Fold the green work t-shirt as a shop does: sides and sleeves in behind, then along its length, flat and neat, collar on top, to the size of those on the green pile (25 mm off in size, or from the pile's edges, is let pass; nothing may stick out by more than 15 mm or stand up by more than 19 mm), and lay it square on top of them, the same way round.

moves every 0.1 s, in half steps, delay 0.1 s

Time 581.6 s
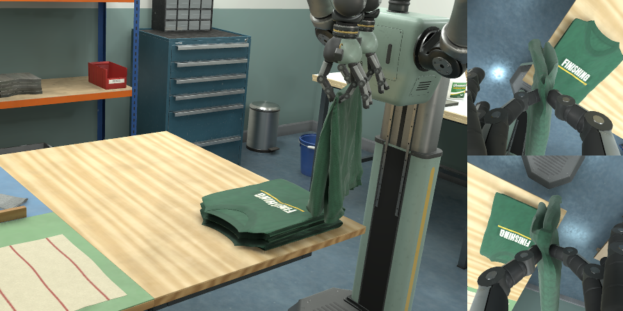C519 R592586671500600501593500464004t500489644i523585643m500511647r477578645e552500735 L570585621500600500407500536002t500510644i523422645m500491646r477422645e645503623

hold
hold
hold
hold
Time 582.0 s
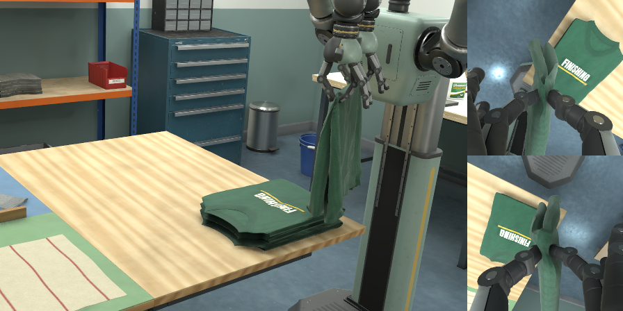C519 R592586671500600501593500464004t500489644i523585643m500511647r477578645e552500735 L570585621500600500407500536002t500510644i523422645m500491646r477422645e646503623

hold
hold
hold
hold
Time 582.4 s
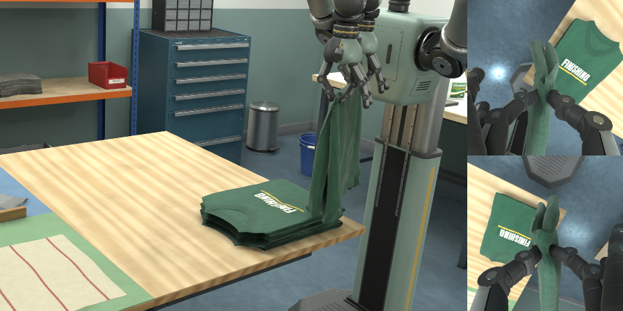C519 R592586671500600501593500464004t500489644i523585643m500511647r477578645e552500735 L570585621500600500407500536002t500510644i523422645m500491646r477422645e645503623

hold
hold
hold
hold
hold
